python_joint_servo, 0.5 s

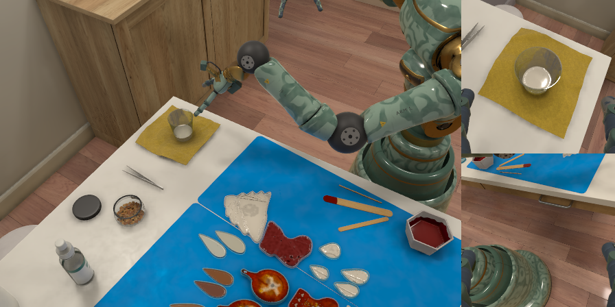R joints 56 63 -16 117 123 -87 69, 351 -162 215, 2 79 -61, 96 -18 -20, 83, tips 0 -50 96, 0 49 97. L joints 73 9 -37 76 27 -82 112, 616 38 136, 68 -16 -72, -23 -97 0, 83, tips 0 50 96, 0 -49 97. Torso joints 227. Camera 591 760 785, -3 -64 -76, -99 10 -4
right.servo_j([0.980, 1.100, -0.280, 2.039, 2.144, -1.523, 1.197])
right.gripper.move(0.083)
right.move_thumb(0.000, -0.050, 0.096)
right.move_index(0.000, 0.049, 0.097)
left.servo_j([1.281, 0.151, -0.643, 1.318, 0.463, -1.438, 1.953])
left.gripper.move(0.083)
left.move_thumb(0.000, 0.050, 0.096)
left.move_index(0.000, -0.049, 0.097)
torso.move(0.227)

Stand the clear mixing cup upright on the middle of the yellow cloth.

finish()
